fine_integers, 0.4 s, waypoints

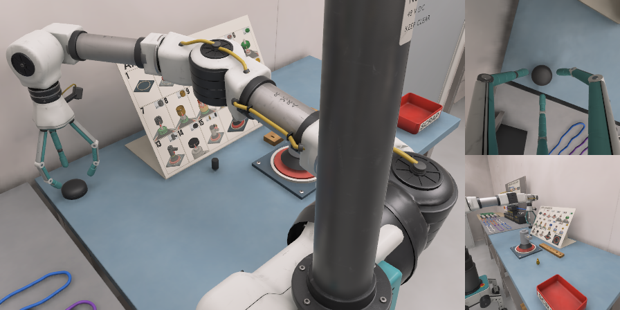R 716 7 56, 0 0 -100, -99 10 0, 70, tips 0 -42 199, 36 21 200, -36 21 199. Base. Camera -104 225 705, 59 -52 -62, -66 -75 -1
71588,683,5627,-21033,23334,52,7032,0,-4177,19946,3592,2103,19954,-3578,2059,19927,0,0,0

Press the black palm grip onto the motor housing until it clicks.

71607,678,4793,-21008,23322,37,7106,0,-4197,19948,3616,2127,19958,-3638,2124,20000,-7,8,2
